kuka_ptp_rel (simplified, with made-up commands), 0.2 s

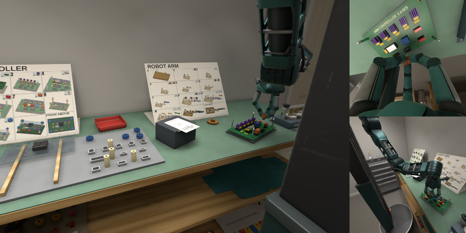R joints 66 33 69 40 -112 82, 325 -388 98, 0 0 -100, -72 -69 1, 10, tips 0 -13 151, 11 6 151, -12 7 151. Torso joints 796. Base. Camera -170 290 365, 83 -43 -36, -45 -89 3

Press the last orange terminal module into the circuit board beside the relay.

PTP_REL {A1 -0.30, A2 0.25, A3 -0.63, A4 -0.19, A5 0.41, A6 0.01}
GRIP(0.0)
